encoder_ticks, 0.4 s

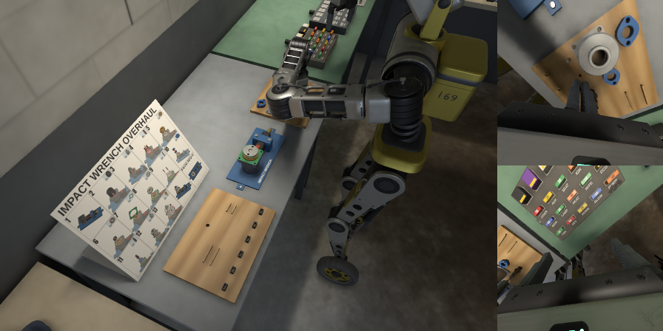R joints 104 93 -101 115 -89 93 -128, 330 -431 189, 0 0 -100, -50 -87 0, 110. L joints 73 7 -90 91 -107 88 -51, 385 -45 73, 0 0 -100, 71 -71 0, 5. Torso joints 481. Base. Camera 131 927 911, 25 -56 -79, -91 -41 0
3230,3106,900,3356,1031,3104,592,110,2873,2131,1028,3080,826,3051,1464,5,481,0,0,2048

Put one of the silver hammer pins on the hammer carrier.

3230,3107,900,3356,1031,3104,592,110,2917,2264,1068,3203,880,3093,1444,0,481,0,0,2048
